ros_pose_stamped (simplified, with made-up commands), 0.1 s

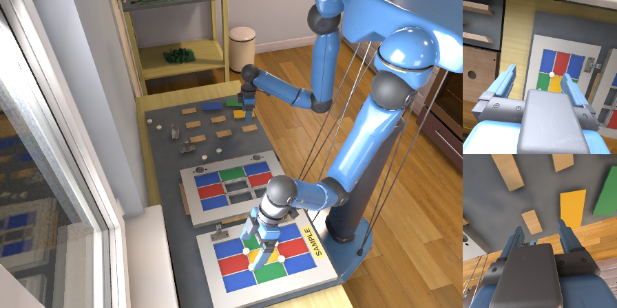R 314 -344 88, 4 -3 -100, -14 -99 2, 70. L 527 398 238, 37 14 -92, 3 -99 -14, 94. Base. Camera 701 870 1152, -17 -67 -72, -96 26 -1
right_pose: {position: {x: 0.3141, y: -0.3438, z: 0.0878}, orientation: {x: 0.997, y: -0.070, z: 0.020, w: 0.012}}
right_gripper: {position: 0.0704}
left_pose: {position: {x: 0.5273, y: 0.3977, z: 0.2376}, orientation: {x: -0.979, y: 0.000, z: -0.190, w: 0.072}}
left_gripper: {position: 0.0940}
base: {forward: 0.0000, left: 0.0000, turn_left: 0.000}

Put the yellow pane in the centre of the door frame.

right_pose: {position: {x: 0.3064, y: -0.4000, z: 0.0886}, orientation: {x: 0.996, y: -0.081, z: 0.020, w: 0.017}}
left_pose: {position: {x: 0.5276, y: 0.3975, z: 0.2375}, orientation: {x: -0.979, y: 0.000, z: -0.190, w: 0.072}}
